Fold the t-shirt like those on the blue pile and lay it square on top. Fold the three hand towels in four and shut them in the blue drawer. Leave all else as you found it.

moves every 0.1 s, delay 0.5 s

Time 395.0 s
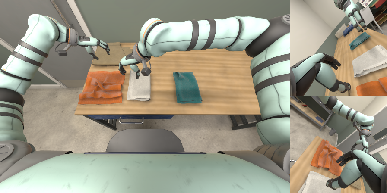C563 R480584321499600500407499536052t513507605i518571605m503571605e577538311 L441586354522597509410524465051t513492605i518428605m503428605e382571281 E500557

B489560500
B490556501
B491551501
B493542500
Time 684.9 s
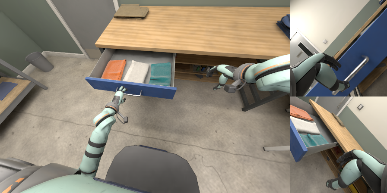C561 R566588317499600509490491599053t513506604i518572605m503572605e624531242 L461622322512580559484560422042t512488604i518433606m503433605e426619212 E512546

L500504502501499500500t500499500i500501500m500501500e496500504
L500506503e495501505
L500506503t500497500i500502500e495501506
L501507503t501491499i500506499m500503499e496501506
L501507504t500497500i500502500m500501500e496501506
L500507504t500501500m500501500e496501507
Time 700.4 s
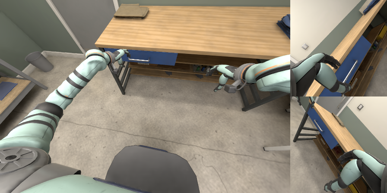C561 R566588316499600509490491599068t513499605i518579605m503580605e625531241 L462599367520591536453541422055t513495604i518426605m504427605e394588282 E512546

Rt500497499i500503499m501504500 L489491478497504501500t500507500i500493500m500493500
L491493481497504501500t500503500i500498500m500497500
Rt500496499i500504499m500504500 L494494485498503501500t500507499i500493499m500492500
L496495488498502501500
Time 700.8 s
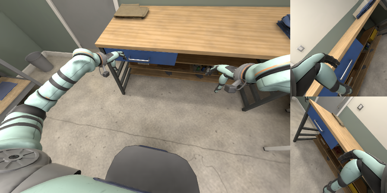C561 R566588316499600509490491599076t512495604i518584605m503583605e625531241 L457595356519594529445535424066t513500604i518421606m504421605e384580277 E512546

L497496494
hold
L500499499500501500500
hold
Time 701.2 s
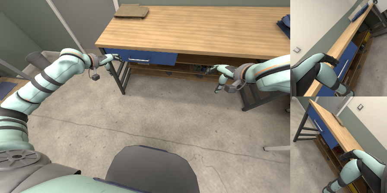C561 R566588317499600509490491599081t512492604i518587605m504587605e625531241 L453592347520595524440531426078t512506604i518415605m504416606e377573272 E512546

hold
hold
hold
hold
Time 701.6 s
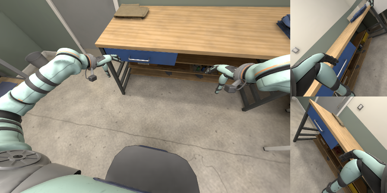C561 R566588317499600509490491599081t512489603i518590604m503590605e625531241 L452592345520595523439530427080t512510603i518411604m503410606e375571270 E512546

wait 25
E490497
E465488
E432477
E402467
E384462
E382461
E399466
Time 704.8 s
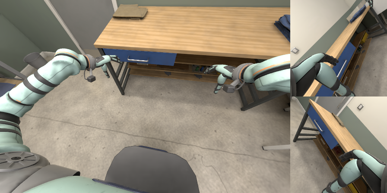C561 R564588318498600509488491599081t512489603i518590604m503590605e624531244 L449592344519595523440530426080t512510603i518411604m503410606e374571267 E510545

E430477
hold
hold
hold
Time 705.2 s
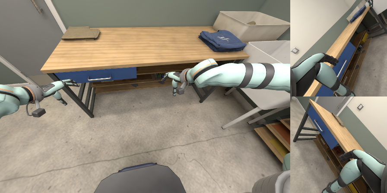C552 R524591335495600507450491586081t512489603i518590604m503590605e609534290 L409595314509595529474530408080t512510603i518411604m503410606e369573214 E486537

hold
hold
hold
hold
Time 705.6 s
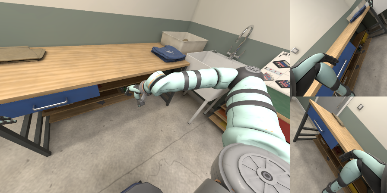C545 R493593337493600506427491568081t512489603i518590604m503590605e586537319 L388597283500595530502530405080t512510603i518411604m503410606e379576176 E469532

hold
hold
hold
hold
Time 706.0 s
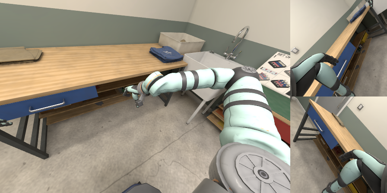C544 R492594337493600506426491567081t512489603i518590604m503590605e586537320 L387597282500595530503530405080t512510603i518411604m503410606e380576175 E468532

hold
hold
hold
hold
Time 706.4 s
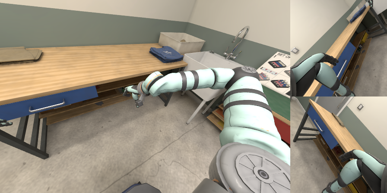C544 R492594337493600506426491567081t512489603i518590604m503590605e586537320 L387597282500595530503530405080t512510603i518411604m503410606e380576175 E468532

hold
hold
hold
hold
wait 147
done
